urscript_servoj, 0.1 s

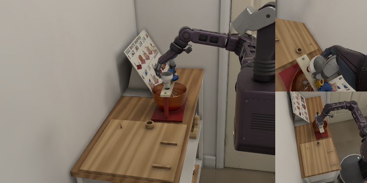R joints 89 89 -76 101 100 -67 -13, 443 -395 219, 0 -1 -100, 91 42 0, 52, tips 13 7 105, 18 71 105, 3 71 105, -11 66 102, -23 67 91. Torso joints 621. Base. Camera 102 884 806, 32 -84 -45, -94 -31 -9
servoj([1.5496, 1.5466, -1.3189, 1.7595, 1.7470, -1.1659, -0.2304])
rq_move(92)
set_thumb([0.013, 0.007, 0.105])
set_index([0.018, 0.071, 0.105])
set_middle([0.003, 0.071, 0.105])
set_ring([-0.011, 0.066, 0.102])
set_little([-0.023, 0.067, 0.091])
set_torso([0.621])
set_base([0.000, 0.000, 0.0000])

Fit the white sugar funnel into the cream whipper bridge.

servoj([1.5457, 1.5505, -1.3214, 1.7789, 1.7241, -1.1568, -0.2193])
rq_move(138)
set_thumb([0.013, 0.021, 0.104])
set_index([0.018, 0.063, 0.105])
set_middle([0.003, 0.065, 0.104])
set_base([0.000, 0.000, -0.0001])
